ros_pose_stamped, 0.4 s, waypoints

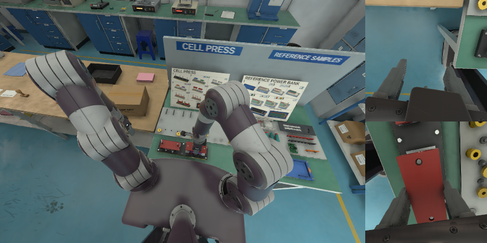R 283 -29 910, 0 -1 -100, 100 -1 0, 56. L 281 393 991, 1 0 -100, -16 -99 -1, 67. Base. Camera 10 13 1639, 52 9 -85, 16 -99 0
right_pose: {position: {x: 0.2832, y: -0.0286, z: 0.9096}, orientation: {x: 0.710, y: 0.704, z: -0.004, w: 0.002}}
right_gripper: {position: 0.0555}
left_pose: {position: {x: 0.2811, y: 0.3931, z: 0.9914}, orientation: {x: -0.997, y: 0.082, z: -0.003, w: 0.002}}
left_gripper: {position: 0.0665}
base: {forward: 0.0000, left: 0.0000, turn_left: 0.000}

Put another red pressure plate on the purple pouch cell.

right_pose: {position: {x: 0.2837, y: -0.0277, z: 0.9006}, orientation: {x: 0.709, y: 0.705, z: 0.000, w: 0.002}}
right_gripper: {position: 0.0485}
left_pose: {position: {x: 0.2810, y: 0.3933, z: 0.9921}, orientation: {x: -0.996, y: 0.084, z: -0.003, w: 0.004}}
base: {forward: 0.0004, left: -0.0003, turn_left: 0.001}
